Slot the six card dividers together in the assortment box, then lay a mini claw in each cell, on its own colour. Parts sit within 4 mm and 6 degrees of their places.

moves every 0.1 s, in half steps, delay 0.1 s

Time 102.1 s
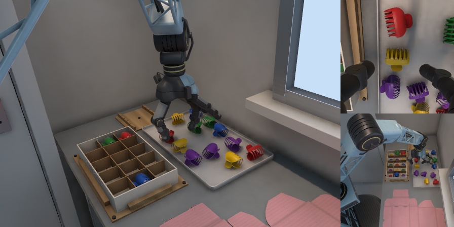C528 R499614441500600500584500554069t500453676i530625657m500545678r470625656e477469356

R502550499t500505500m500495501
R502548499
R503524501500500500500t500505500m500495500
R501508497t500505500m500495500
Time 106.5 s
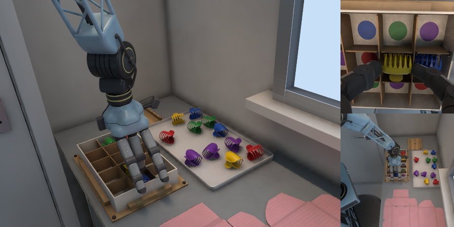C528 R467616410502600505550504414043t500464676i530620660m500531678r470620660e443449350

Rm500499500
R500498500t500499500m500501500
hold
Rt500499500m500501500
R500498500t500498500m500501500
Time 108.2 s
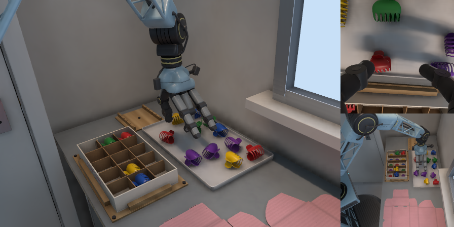C528 R501611453503600496559495419069t500453676i530624657m500545678r470624657e459469372

R561510577499494498500
R538512548501496497500
R515506521
R504502507
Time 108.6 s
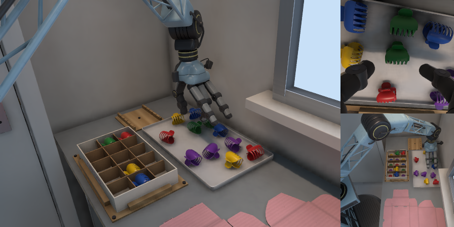C528 R512613468504600494562493422069t500453676i530624657m500545678r470624657e466483382

hold
hold
R502526495t500502500m500498500
R503550492t500505500m500495500
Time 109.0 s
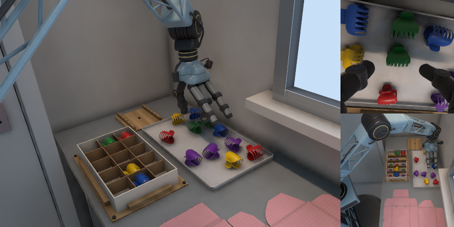C528 R512614468504600495562493422069t500453676i530624657m500545678r470624657e466484383

R504550494
R501526497t500505500m500495500
Rt500505500m500495500
R500502500t500506500m500495500
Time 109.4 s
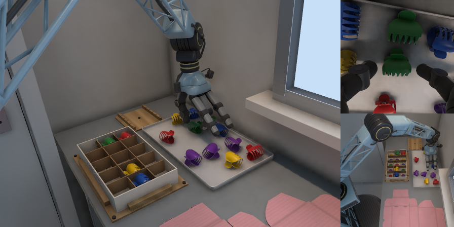C528 R513622467504600495562493422059t500457676i530624657m500540678r470624657e468487385

Rt500506500m500495500
Rt500506500m500495500
Rt500506500m500495500
Rt500506499m500495500
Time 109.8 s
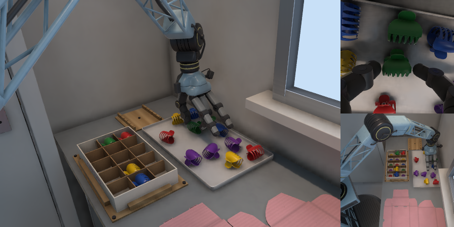C528 R513622467504600495562493422047t500464676i530624657m500534678r470624657e468487385

Rt500506499m500495500
Rt500502499i500499501m500498499
Ri500498502r500498502
R500496500i500497503r500497502
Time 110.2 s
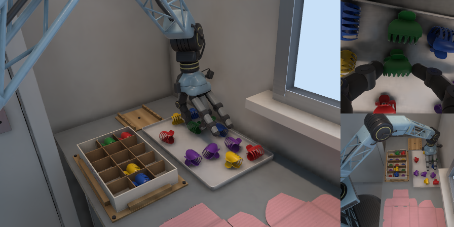C528 R513622467504600495562493422043t500467676i530624657m500533678r470624657e468487385

R500478500r500498502
R497454499500498500500
R490434494500484500500t500501500r500499501
R483430484500464500500r500499500
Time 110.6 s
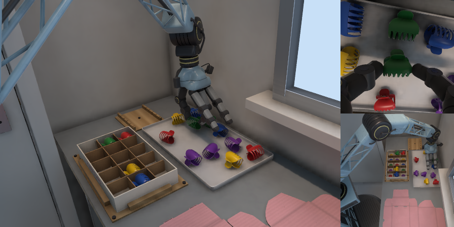C528 R513616467504600495563494423043t500466676i530622660m500533678r470622659e467485384

R473452464498434501500e502450447
R466480450498410501500r500499500
R461498441499400503500
R460500439499398503500
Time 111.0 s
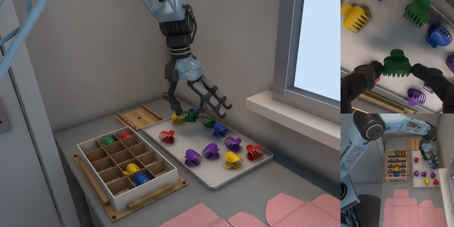C528 R507608459507600497593493464043t500466676i530621660m500533678r470620660e466475374

R461498441501396502500e520462434
R462500443501398502500e525468434
R462500443499400503500e526472436
R462498443499400503500e527476437
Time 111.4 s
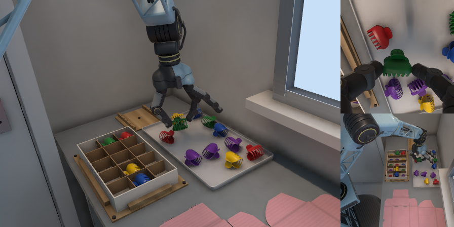C528 R499608447507600503593493536043t500466676i530621660m500533678r470620660e470466360

R462498443499400503500e528480436
R464498442499402503500e531484437
R465500444499402503500e532490439
R463500445501400502500e535494440
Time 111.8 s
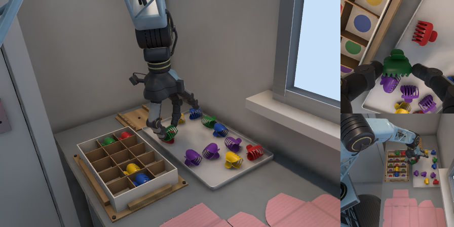C528 R491608435504600506546493589043t500466676i530621660m500533678r470620660e475462347

R463500445499400503500e536498439
R462502443499402503500e538502443
R466504446499404503500e538506447
R474504457498426501500e533508459
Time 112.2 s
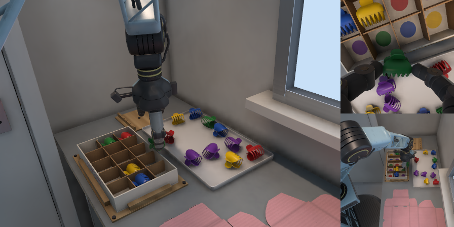C528 R483608423499600507475493597043t500466676i530621660m500533678r470620660e481461335

R484506472498452501500e524510477
R492506488498478501500
hold
R498500501501500502500
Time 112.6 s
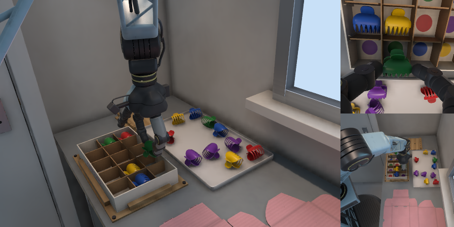C528 R480609418497600506447494584043t500466676i530621660m500533678r470620660e486462329

hold
hold
R502500499
R502504499499502503500
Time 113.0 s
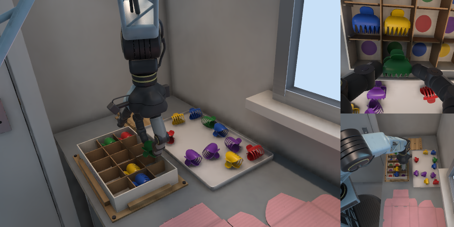C528 R480609418496600506447493584043t500466676i530621660m500533678r470620660e486462329

R501516497500502504500
R501530497500502504500
R501534497
R500528500
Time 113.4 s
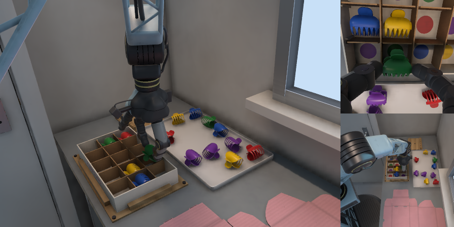C528 R480613418494600506448492585043t500466676i530621660m500533678r470620660e489464330

R500516500
hold
hold
hold
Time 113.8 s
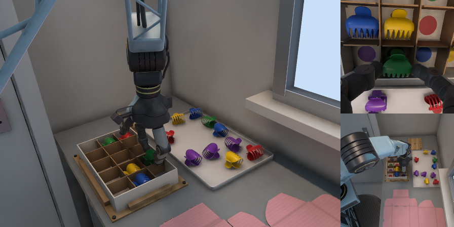C528 R480616418494600506448492585043t500466676i530621660m500533678r470620660e490466332

R500498500t500501500m500499500
Rt500501500m500499500
R500498500t500499500m500501500
Rm500501500
Rt500498500m500502500
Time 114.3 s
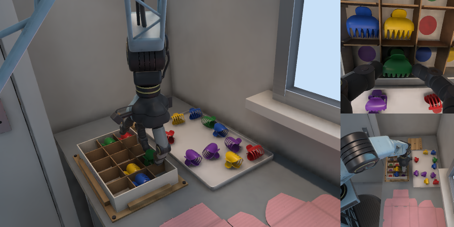C528 R480616418494600506448492585044t500466676i530621660m500533678r470620660e490466332

R500498500t500498500
R503488501t500494500m500505500r500501500
R510478502t500491500i500502498m500508500r500503498
R542476508t500489500m500511500r500503498
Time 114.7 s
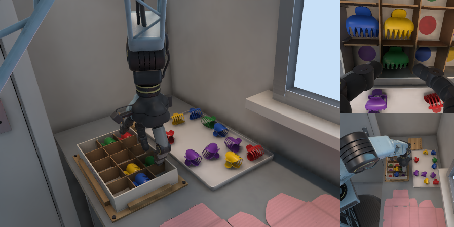C528 R480615418494600506448492585049t500463676i530621660m500535678r470620660e490465331

R577484515501498497500i500503498m500507500r500503498
R611496520i500502498m500504500e545534486
R618504521498498496500e553544494
R596510517r500501499
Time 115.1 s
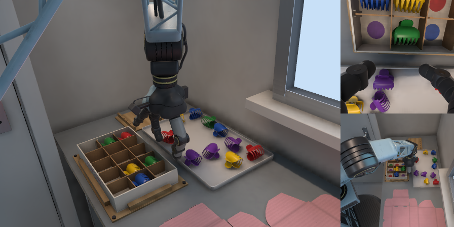C528 R494611421495600506447492585068t500454676i530625657m500545678r470624657e495468328

R558512513501498497500i500504496
R523508506i500503497
hold
R500500500
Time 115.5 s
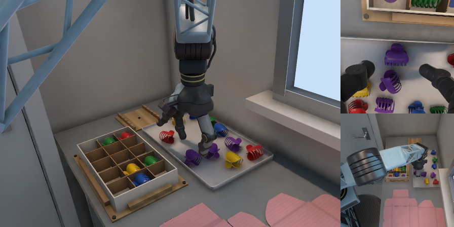C528 R508613423496600506446493584069t500453676i530621660m500545678r470623658e501474328

Ri500503497
hold
Ri500503497
R498514501500498500500t500504500i500506495m500497500r500501499
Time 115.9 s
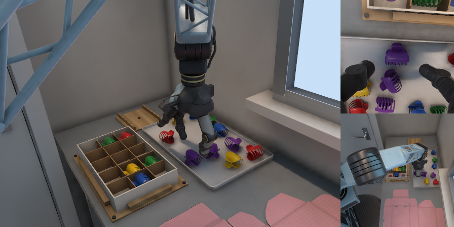C528 R509613423496600506446493584069t500453676i530619662m500545678r470623658e501474328

R496540502500496500500t500505500m500495500
R496550502500496500500t500505500
R496536502t500505500i500503497m500495500r500502498
R500516500t500505500m500495500
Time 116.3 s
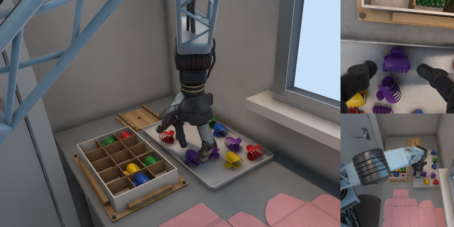C528 R508621424496600506445493583061t500457676i530624658m500541678r470623659e503477331

R500506500t500505500m500495500
Rt500505500m500495500
Rt500505500m500495500
Rt500506500m500495500
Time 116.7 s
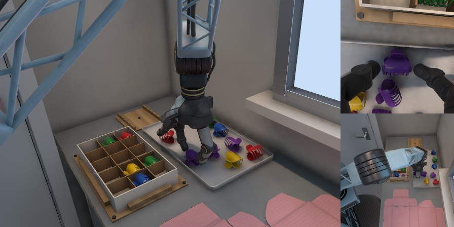C528 R508622424496600506445493583050t500462676i530621660m500535678r470622659e504478332

Rt500506500m500495500
Rt500506500m500495500
Rt500501499i500503498m500499499r500502498
Ri500502498r500501499
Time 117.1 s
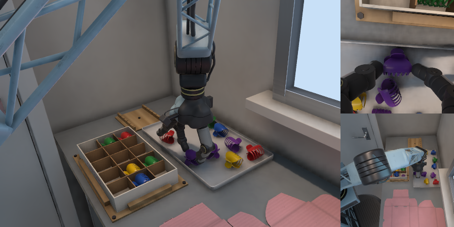C528 R508622424496600506445493583042t500467676i530621660m500532679r470622659e504478332

Ri500501499
R500486500i500498501m500498500r500501499
R501462497i500498502
R491440487
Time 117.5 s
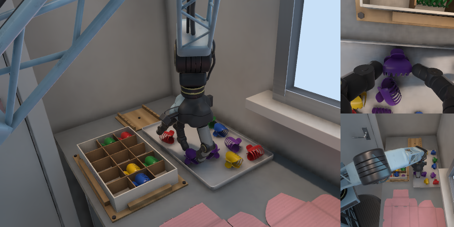C528 R508620424496600506445493583044t500466676i530621660m500533678r470621661e503478331

R471430470i500499501e465450457
R440444447500502500500i500500499r500502498e452440453
R411472426498504501500i500501499e440436456
R408496425498506501500i500499500e444448470
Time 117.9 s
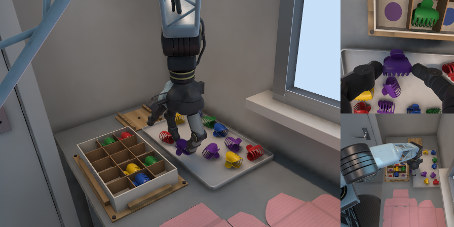C528 R500608416497600506445493583044t500466676i530620660m500533678r470619662e496468323

R432506445i500499501
R462508470
hold
hold
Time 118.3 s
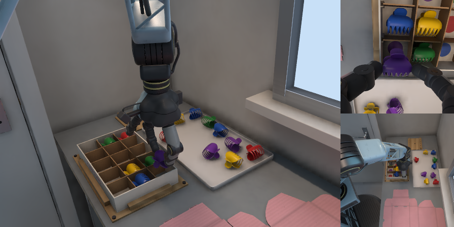C528 R487609406497600506447493585044t500466676i530620661m500533678r470618663e487459319

hold
hold
hold
R500500500502500504500
